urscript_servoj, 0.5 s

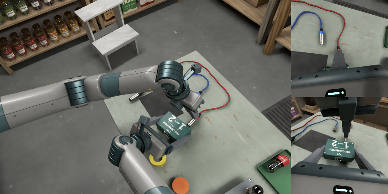R joints 73 4 -103 98 -164 77 95, 668 148 26, 77 22 -60, 27 -96 0, 110. L joints 55 21 -45 83 -136 93 57, 762 149 36, 31 -11 -94, 27 -94 20, 0. Torso joints 702. Camera 474 -191 770, 19 56 -81, 88 -46 -12
servoj([1.2681, 0.0712, -1.8044, 1.7038, -2.8667, 1.3357, 1.6506]) # right
rq_move(36) # right
servoj([0.9595, 0.3653, -0.7915, 1.4459, -2.3722, 1.6169, 1.0031]) # left
rq_move(255) # left
set_torso([0.702])

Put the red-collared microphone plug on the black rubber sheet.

servoj([1.2667, 0.0710, -1.8050, 1.7012, -2.8668, 1.3338, 1.6497]) # right
rq_move(57) # right
servoj([1.0424, 0.3088, -0.9629, 1.3706, -2.4410, 1.7002, 1.0598]) # left
rq_move(181) # left
set_torso([0.703])
